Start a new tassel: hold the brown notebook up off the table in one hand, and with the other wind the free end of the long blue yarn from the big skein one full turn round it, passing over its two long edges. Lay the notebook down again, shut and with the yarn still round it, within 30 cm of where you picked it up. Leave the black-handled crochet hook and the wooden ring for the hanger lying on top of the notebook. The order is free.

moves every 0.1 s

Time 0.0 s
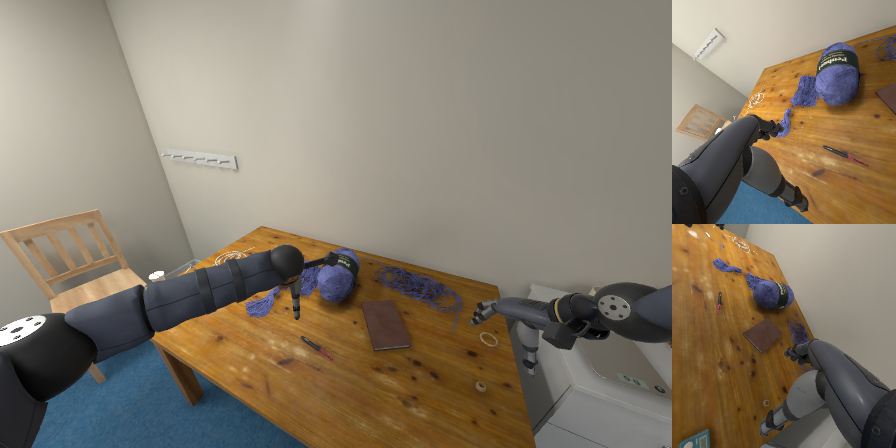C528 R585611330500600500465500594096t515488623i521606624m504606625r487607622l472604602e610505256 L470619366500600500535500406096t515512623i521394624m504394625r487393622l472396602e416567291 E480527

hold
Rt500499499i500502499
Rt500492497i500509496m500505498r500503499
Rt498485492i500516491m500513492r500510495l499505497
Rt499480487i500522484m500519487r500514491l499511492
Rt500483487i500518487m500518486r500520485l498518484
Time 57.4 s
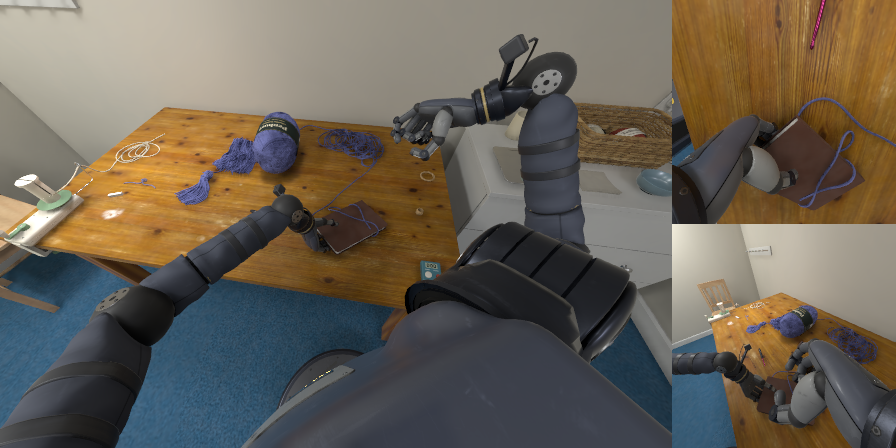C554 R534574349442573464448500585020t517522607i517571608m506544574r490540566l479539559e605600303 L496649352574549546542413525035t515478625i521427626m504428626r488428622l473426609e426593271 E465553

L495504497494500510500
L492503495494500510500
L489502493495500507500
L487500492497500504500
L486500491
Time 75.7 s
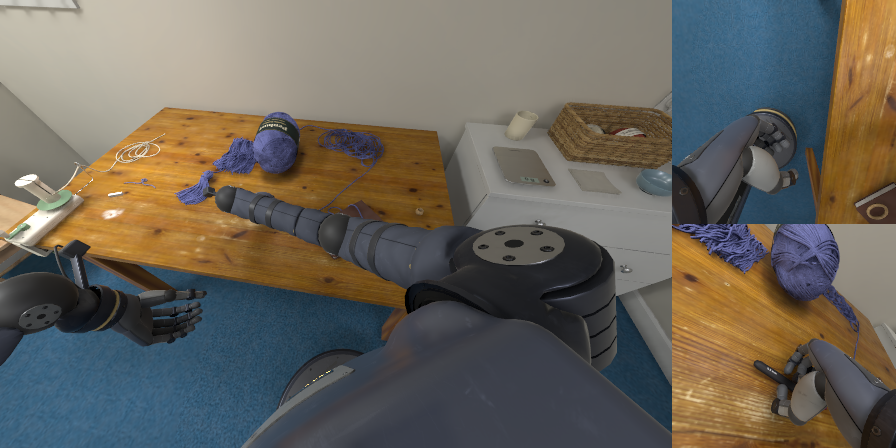C554 R437661376500600500534500594008t518531606i518564607m506543574r490540566l478539559e503607319 L427624287570558543549418529034t515478625i521429626m504428626r488428622l473426609e373573202 E465553

Rt500501500i501496500
Rt500502500i501496500
Rt500503500i500496501
Rt500503500i500496501
Rt500503500i500496501
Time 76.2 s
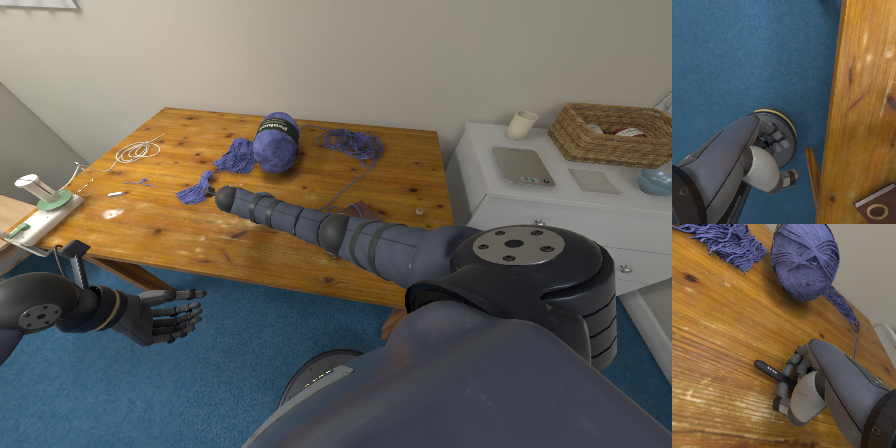C554 R437661376500600500534500594002t518534606i518559608m506543574r490540566l478539559e503607319 L427624287570558543549418529034t515478625i521429626m504428626r488428622l473426609e373573202 E465553

Rt500499500i500499500
Rt500501498i500498498m500500499r500500499l500500499
Rt501504497i501496497m500500497r500500497l501500497
Rt501505497
Rt501505498i501495499m500500497r500500497
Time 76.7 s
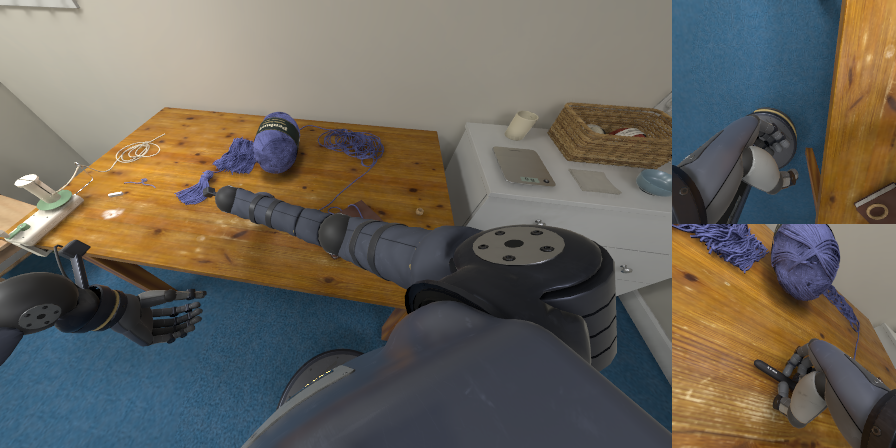C554 R437661375500600500534500594001t518534605i519558606m506544571r490540563l479539557e503607319 L427624287570558543549418529034t515478625i521429626m504428626r488428622l473426609e373573202 E465553

Rt500502500i500497500m500500497r500500497l501501498
Rm500500497l500500498
Rm500500497r500501498l500501498
R500496500r500501498
R500488500
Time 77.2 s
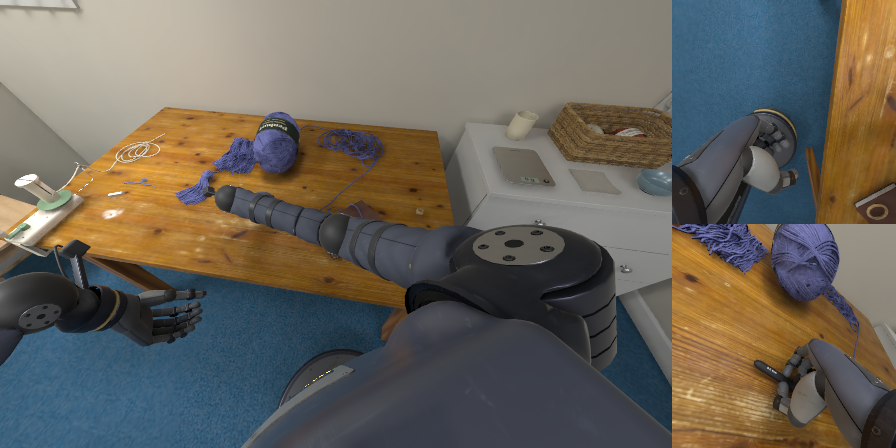C554 R437660375500600500534500594001t518534606i518558607m507544568r490541560l479540554e503607319 L427624287570558543549418529034t515478625i521429626m504428626r488428622l473426609e373573202 E465553

R501475500t500504499i501496499r500501499
R503463499
R513462497500499500500
R528471494500498500500
R540484491500498500500
